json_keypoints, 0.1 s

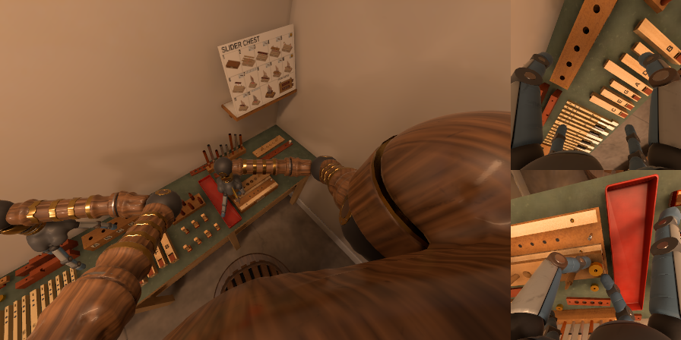R 543 -97 844, 5 -5 -100, 67 74 0, 34, tips 0 -27 179, 137 0 165, 0 27 179, -146 0 158. L 536 542 980, 0 0 -100, 0 -100 0, 195, tips 0 110 179, 110 0 179, 0 -110 179, -110 0 179. Base. Head -25 56. Camera 102 -30 1715, 50 -24 -83, -42 -91 0
{"right": {"points": [536.6, -90.7, 963.4, 524.8, -116.7, 843.8, 561.1, -76.7, 843.7], "thumb": [0.0, -26.8, 179.0], "index": [136.7, 0.0, 165.4], "middle": [-0.1, 26.7, 178.9], "ring": [-145.8, 0.1, 157.8]}, "left": {"points": [536.8, 541.7, 1099.7, 536.5, 434.0, 979.8, 536.5, 649.4, 979.7], "thumb": [0.0, 109.7, 178.8], "index": [109.8, 0.0, 178.8], "middle": [0.0, -109.8, 178.8], "ring": [-109.8, 0.0, 178.8]}, "base": [0.0, 0.0, 0.000], "head": [-0.438, 0.980]}

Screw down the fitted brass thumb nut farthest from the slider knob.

{"right": {"points": [536.4, -90.8, 963.8, 524.6, -116.6, 844.1, 560.8, -76.9, 844.1], "thumb": [0.0, -27.3, 178.9], "index": [142.5, 0.0, 160.2], "middle": [-0.1, 26.6, 178.9], "ring": [-146.0, 0.1, 157.8]}, "left": {"points": [536.7, 541.8, 1099.6, 536.4, 434.2, 979.6, 536.5, 649.6, 979.7]}, "base": [0.1, 0.2, 0.000], "head": [-0.435, 0.980]}
